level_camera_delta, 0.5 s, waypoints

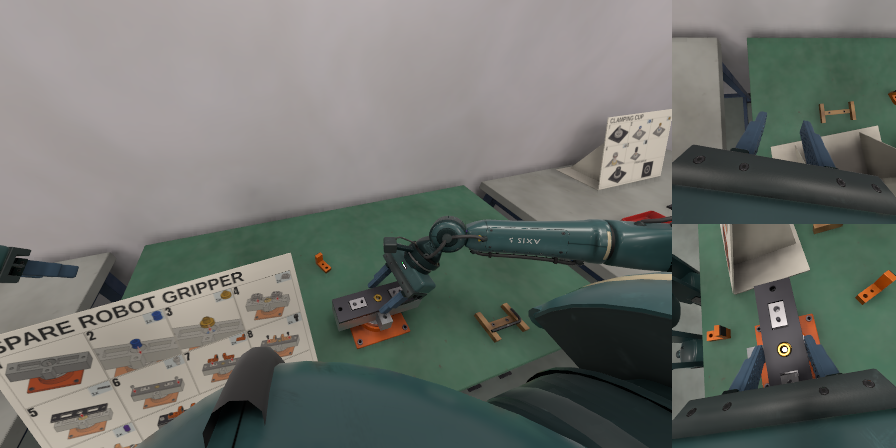R 101 476 267, -54 82 -16, -29 -1 96, 55. L -488 320 225, 1 87 49, 100 -1 0, 48. Base. Head -17 43. Camera 1424, 0 68 73, 100 0 0

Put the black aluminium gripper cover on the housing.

R500503500500500500490
